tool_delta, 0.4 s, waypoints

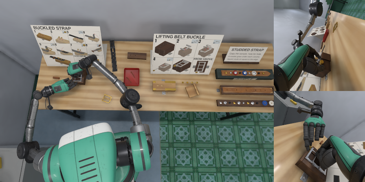R -412 1085 421, -25 97 -5, -95 -26 -19, 0, tips 21 43 81, 18 40 122, 6 43 74, -10 40 66, -22 38 60. L -419 1095 373, 35 71 61, -90 44 1, 16, tips 15 -26 125, 14 -70 126, 7 -43 74, -10 -40 66, -21 -39 59. Base. Camera 1149, 1 96 28, 100 -1 0

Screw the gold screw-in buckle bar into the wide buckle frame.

R498496503501500500500t500500500i501495497m500500500r500499500l500500500 L499504504540500469501t500500500i500502500m500500500r500500500l500500500 B500500500
